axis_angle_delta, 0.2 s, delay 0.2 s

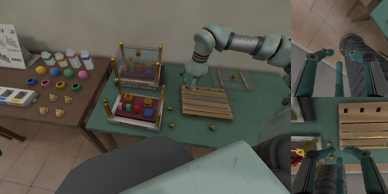R 428 -381 180, 0 0 -100, -87 -50 0, 26, tips 0 -21 146, 18 10 146, -18 11 147. L 299 344 272, 0 0 -100, 67 -74 0, 34, tips 0 25 146, 21 -13 147, -22 -13 147. Base. Camera 93 -26 635, 58 -21 -79, -34 -94 0

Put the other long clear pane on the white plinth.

right position: -6.2 -10.4 -1.4; rotation: 0.19 0.36 0.91 1.1; gripper: 2.5; thumb: 0.0 0.0 0.0; index: 0.1 0.1 0.0; middle: 0.0 0.0 0.0
left position: 0.0 0.0 0.0; thumb: 0.0 0.0 0.0; index: 0.0 0.0 0.0; middle: 0.0 0.0 0.0
base: 0.0 0.0 0.0
